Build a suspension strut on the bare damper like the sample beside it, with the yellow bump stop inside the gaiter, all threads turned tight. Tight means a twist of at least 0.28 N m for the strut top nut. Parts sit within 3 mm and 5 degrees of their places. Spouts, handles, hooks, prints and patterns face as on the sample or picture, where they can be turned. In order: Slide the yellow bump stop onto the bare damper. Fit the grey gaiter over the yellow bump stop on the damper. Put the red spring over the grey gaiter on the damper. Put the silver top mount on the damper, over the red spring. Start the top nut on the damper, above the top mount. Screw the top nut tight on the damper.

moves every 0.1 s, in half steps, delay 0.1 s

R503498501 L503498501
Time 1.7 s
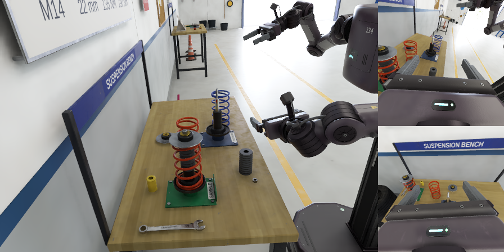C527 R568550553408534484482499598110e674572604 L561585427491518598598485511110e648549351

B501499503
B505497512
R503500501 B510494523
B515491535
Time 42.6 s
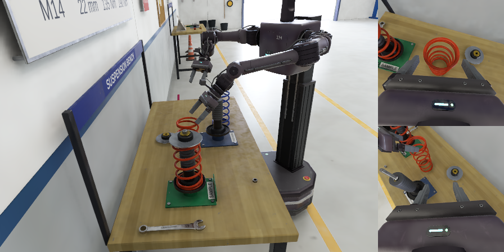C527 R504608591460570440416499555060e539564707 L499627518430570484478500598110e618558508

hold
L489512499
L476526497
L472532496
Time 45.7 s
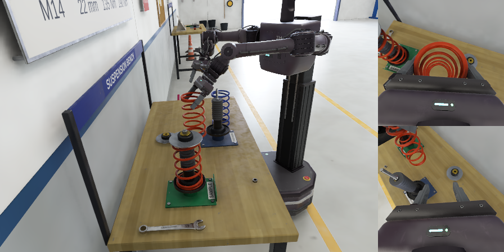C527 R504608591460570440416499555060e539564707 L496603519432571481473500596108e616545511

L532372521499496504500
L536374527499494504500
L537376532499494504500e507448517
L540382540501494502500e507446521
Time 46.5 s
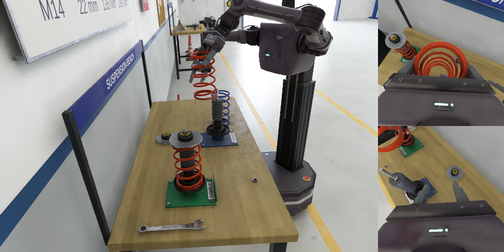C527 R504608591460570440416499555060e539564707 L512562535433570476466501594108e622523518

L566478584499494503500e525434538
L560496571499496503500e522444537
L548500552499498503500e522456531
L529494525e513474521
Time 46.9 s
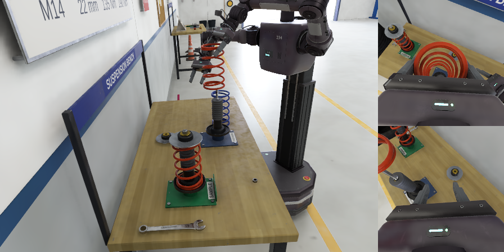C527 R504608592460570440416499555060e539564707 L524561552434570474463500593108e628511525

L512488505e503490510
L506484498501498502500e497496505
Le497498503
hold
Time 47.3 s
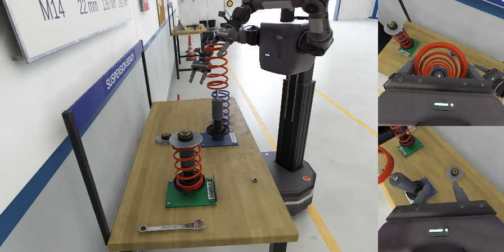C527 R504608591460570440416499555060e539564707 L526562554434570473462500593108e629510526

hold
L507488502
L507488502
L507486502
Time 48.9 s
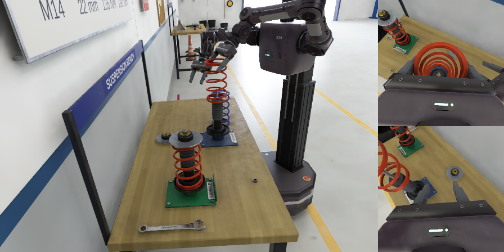C527 R504608591460570440416499555060e539564707 L526585554434570473462500592108e622519522

L506586500e467538496
L508586500e467540496
L509584501e468542498
L507582502e469542501
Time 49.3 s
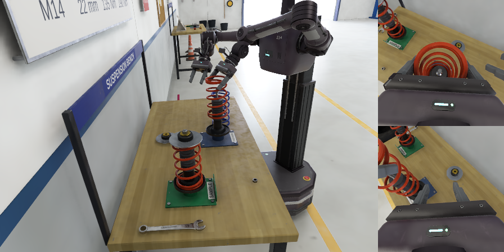C527 R504608591460570440416499555060e539564707 L525607554434570473462500592108e614528521

L507570502e471540503
L507548502e480530502
L509526501e488518502
L511516503e492514500
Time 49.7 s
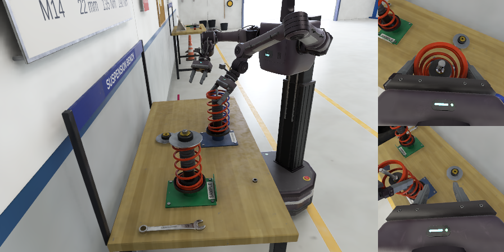C527 R504608591460570440416499555060e539564707 L525623554434570473462500592108e610535521

L511506503e494508502
Le498504501
hold
hold
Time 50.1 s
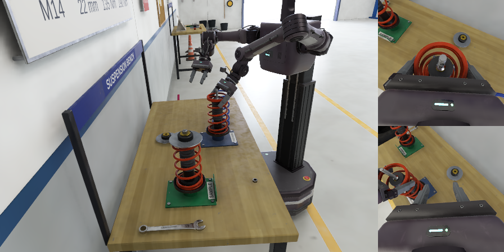C527 R505608592460570440416499555060e539564707 L526625554433569473462500592108e609535521

hold
L504504499500502500510
L504502501
hold
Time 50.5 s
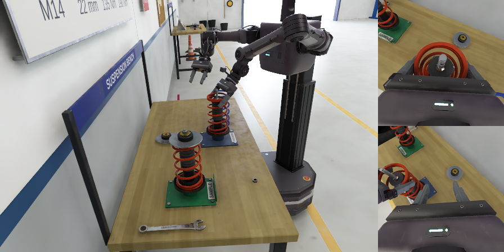C527 R505608592460570440416499555060e539564707 L526625554433569473462500593108e610535521

hold
L504498499
hold
L504498499
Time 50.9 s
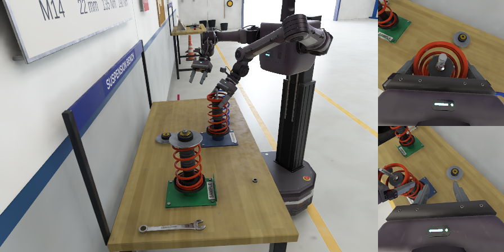C527 R504608591460570440416499555060e539564707 L526625554433569473463500593110e610535521

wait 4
L501500497
hold
hold
hold
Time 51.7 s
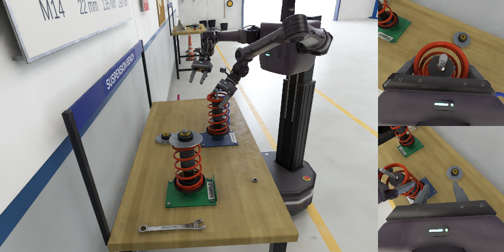C527 R504608591460570440416499555060e539564707 L526625554433569473463500593110e610536521

R489518493 L504470499
R472540486500502500504 L504442499e516468503
R460560479500504500500 L500428494
R450572476498504501510 L499426484
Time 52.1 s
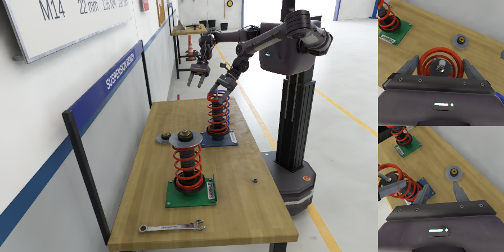C527 R500614589460570441417499556060e538566706 L526617554433569473463500593110e612532521

R445578473498504501500 L498426461
R445580473500506500510 L499432437
R445578473 L504450419
R445580473499504503505 L514474410
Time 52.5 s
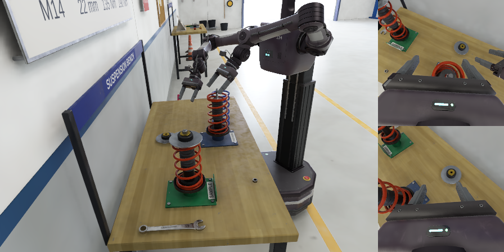C527 R486635583458570442419500559075e535575696 L526601541433569473463500593110e625526514

R444580474499506503500 L526506410e559516461
R444580474498506501500 L537534417
R444576474498506501500 L542556428
R449574476 L547570435e550558459
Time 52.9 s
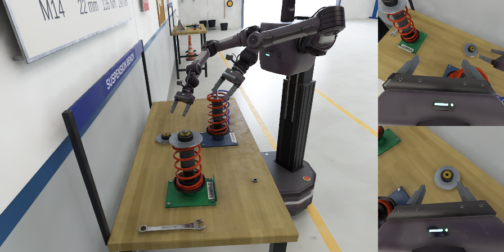C527 R474651578456569443421500562080e533581687 L531606524433569473463500593110e636529507

R458560480500504500500 L548576445e551570461
R468544485 L550580453e554576466
R485524492 L552584459e555572474
L551584463e553570481
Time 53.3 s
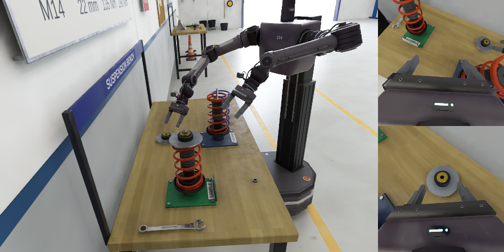C527 R465664573455570444423500563080e533587674 L543626511433570473463500593110e653548497

R501496502 L551584469e555568489
L552582473e546558492
L543568478e535540497
L533550485e528534502
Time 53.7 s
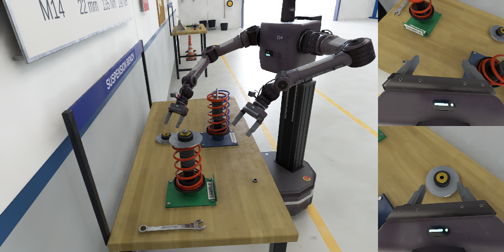C527 R465663573454569444423500563080e533587674 L554644504433569473463500593110e664560495

L519528494e514522498
Re498494492 L506508500
hold
hold
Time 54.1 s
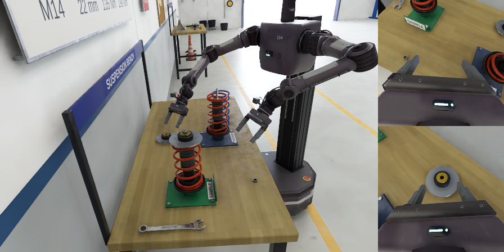C527 R465663573454569444423500563080e532586673 L556648503433569473463500593110e667563495

hold
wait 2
R503498501 L499498504
hold
L501498502
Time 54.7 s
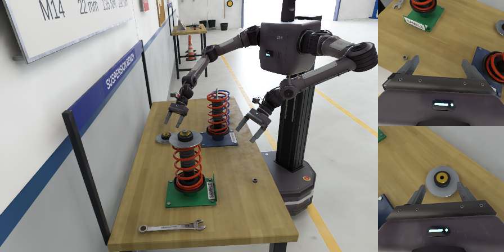C527 R465664573454569444423500563080e532586673 L556648504433569473463500593110e666563495

hold
hold
R494508494498502501500
R483520484
R479530479
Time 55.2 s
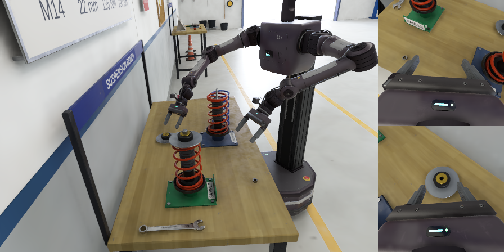C527 R463666571454569444423500564080e533588670 L556648504433569473463500593110e666563495

R478532477
R483526478
R483522480501500502464
R484522484
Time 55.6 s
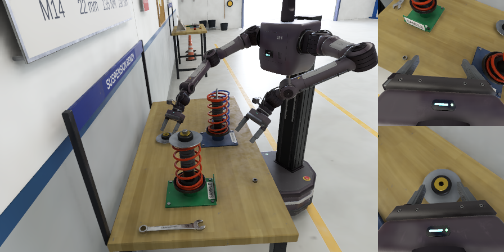C527 R458673566454569444423500564080e535592658 L556648503433569473463500593110e666563495

R489520485
R493512492 L501498502
hold
hold
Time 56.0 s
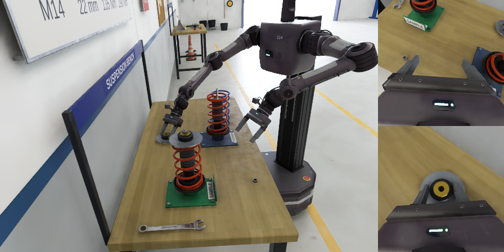C527 R456676563454569444423500564058e537593650 L556648503433569473463500593110e666563495

hold
R503496503
hold
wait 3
R506494505
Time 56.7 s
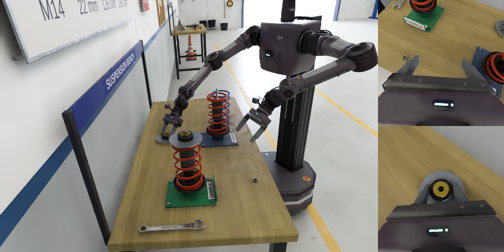C527 R456676563454569444423500564058e537593650 L556648503433569473463500593110e666563495

hold
hold
hold
R503464503498502501500
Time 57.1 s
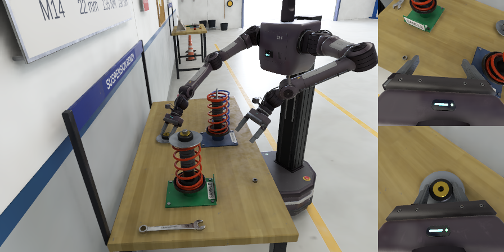C527 R456676564454569444423500564058e537593651 L556648503433569473463500593110e666563495

R507432502
R516402499498504501500
R531388499498506501500
R537384497498508501500
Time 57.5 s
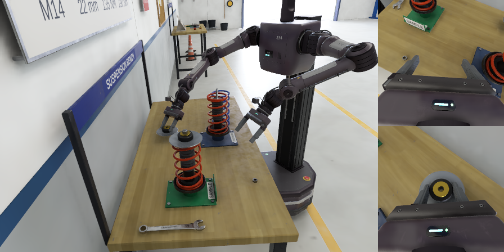C527 R459662564452569446425500566058e533588659 L555648504433569473463500593110e666563495

R537388497498508501500
R540390494498508501500
R542390493498508501500
R546394494498508501500
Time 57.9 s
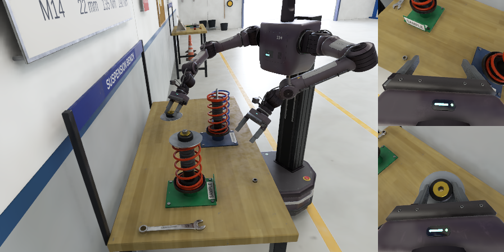C527 R469636563449569449430500571058e529577670 L556648503433569473463500593110e666563495

R551394495498508501500
R556396493498508501500
R560400492498508501500
R566406490500508500500
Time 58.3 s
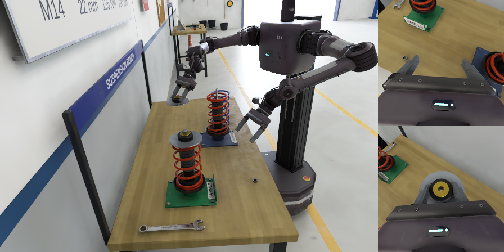C527 R479618562446569452434500575058e529572671 L556648504433569473463500593110e666563495

R572410490500508500500
R581418489499508503500
R589426489499506503500e501452458
R596440487498506501500e503428451
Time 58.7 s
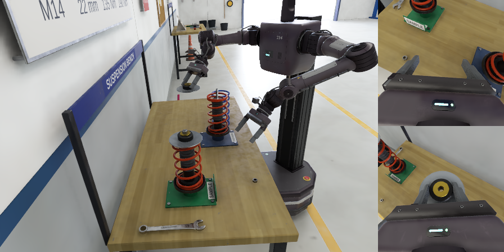C527 R498599559443569456438500579058e528562663 L556648503433569473463500593110e666563495

R601456487498508501500e511418448
R607476487500508500500e519416442
R605492488500508500500e528416437
R589508491498508501500e534424441
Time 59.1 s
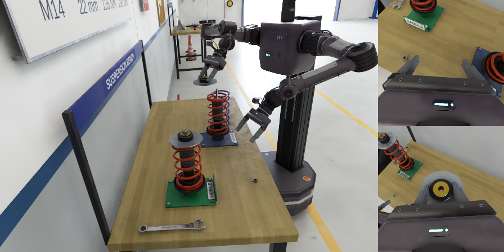C527 R517594556441569458442500582058e530549654 L556648503433569473463500593110e666563495

R566514496498506501500e531446453
R534508500e517476474
R509498503e505496490
R502496506500500500500e501500497
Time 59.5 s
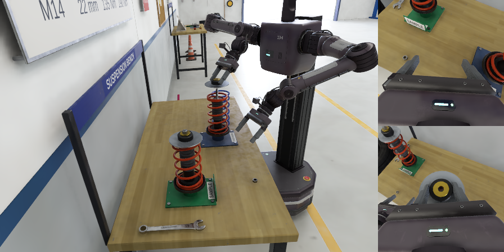C527 R529597554439569460446500584058e536537644 L556648503433569473463500593110e666563495

Re501500497
hold
hold
hold
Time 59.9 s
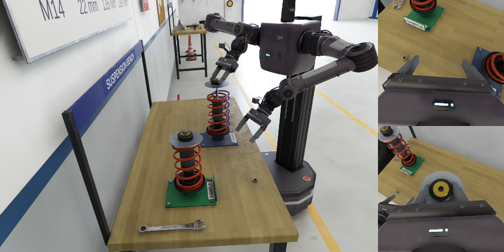C527 R529597554439569461446500584058e536537644 L556648503433569473463500593110e666563495

R501504504e501500497
R501516504e503498495
R501520504e503496495
R503520503e505494494
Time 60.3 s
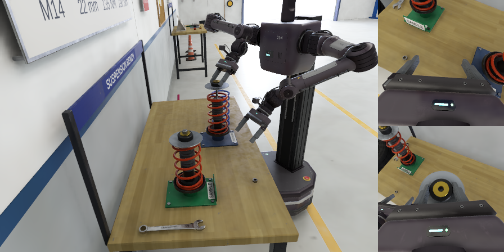C527 R529600554439569461446500584058e537536644 L556648503433569473463500593110e666563495

R503528503e506494492
R501538504e507496487
R501536504e508490487
R504528505e511486488
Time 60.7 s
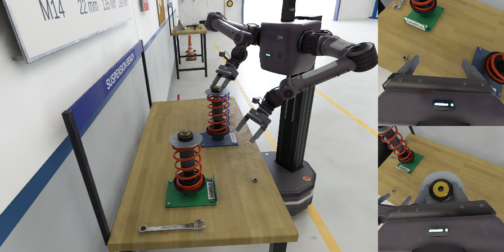C527 R529610554439569461446500584058e538534641 L556648503433569473463500593110e666563495

R504520505e507494489
R502514506e502504493
R501504504
hold
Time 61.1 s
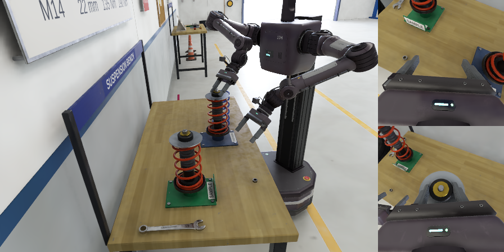C527 R529613554439569461446500584058e539533640 L556648503433569473463500593110e666563495

hold
R501502502500500500522
R501500502
hold
hold
